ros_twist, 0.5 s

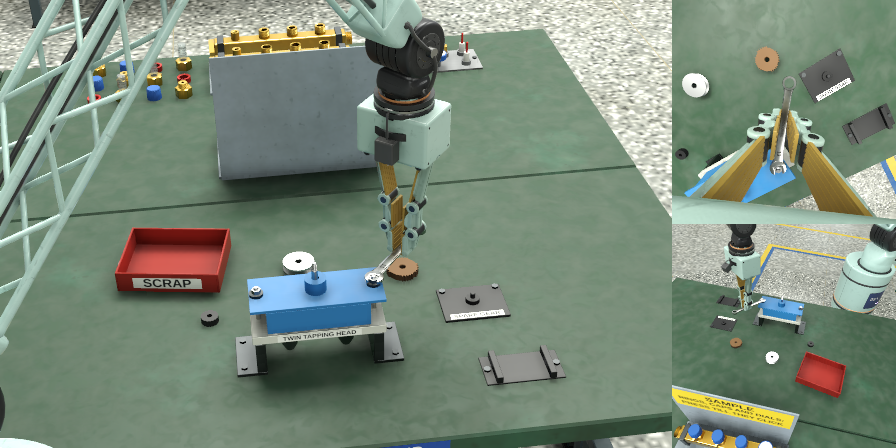R 67 -789 154, 0 0 -100, -97 -24 -1, 12. Base. Camera -879 233 1137, 60 -56 -57, -69 -72 -3

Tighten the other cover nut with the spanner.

twist: {linear: {x: -0.053, y: -0.005, z: 0.000}, angular: {x: 0.01, y: 0.00, z: -0.54}}
gripper: {position: 0.000}
cmd_vel: {linear: {x: 0.000, y: 0.000}, angular: {z: 0.000}}
